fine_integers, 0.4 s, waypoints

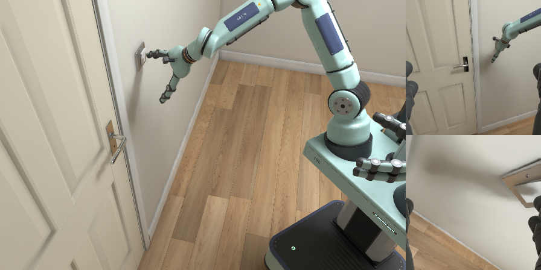R 575 -702 1109, 41 -58 -71, -21 -81 54, 152, tips 0 -92 177, 15 90 178, -15 90 178. L 386 60 1345, 47 -88 -8, -88 -48 1, 152, tips 0 92 177, 15 -91 178, -15 -91 178. Camera 1030 333 1950, -38 -58 -72, -85 52 2
57507,-70160,110928,24499,-1024,6166,15230,0,-9195,17662,1517,9011,17832,-1517,9015,17785,38605,6048,134527,16432,-9706,15038,15230,0,9205,17655,1517,-9064,17799,-1517,-9064,17799

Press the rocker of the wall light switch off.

59009,-71546,110928,24469,-1012,6204,15230,0,-9174,17672,1517,9002,17868,-1517,8998,17837,38608,6044,134533,16427,-9708,15036,15230,0,9206,17655,1517,-9065,17799,-1517,-9065,17799
